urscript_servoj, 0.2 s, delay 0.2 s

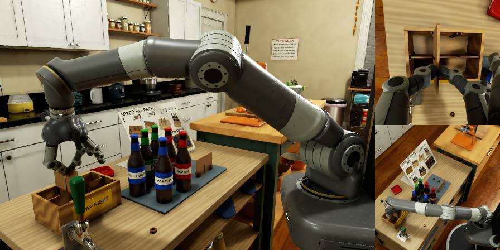R joints -32 51 -43 61 -2 80 88, 791 68 175, 19 -22 -96, -40 -91 12, 0, tips 0 -11 175, 30 98 175, 0 9 177, -30 98 175. Torso joints 670. Base. Camera 279 697 475, 22 -95 -23, -98 -22 -1
servoj([-0.5559, 0.8837, -0.7550, 1.0612, -0.0399, 1.3897, 1.5417])
rq_move(255)
set_thumb([0.000, -0.011, 0.175])
set_index([0.030, 0.098, 0.175])
set_middle([0.000, 0.009, 0.177])
set_ring([-0.030, 0.098, 0.175])
set_torso([0.670])
set_base([0.000, 0.000, 0.0000])

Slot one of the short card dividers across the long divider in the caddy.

servoj([-0.5621, 0.8993, -0.7455, 1.1041, -0.0087, 1.3210, 1.5647])
set_thumb([0.000, 0.008, 0.165])
set_index([0.030, 0.098, 0.176])
set_middle([0.000, -0.021, 0.160])
set_ring([-0.030, 0.098, 0.176])
set_base([0.000, 0.000, 0.0001])
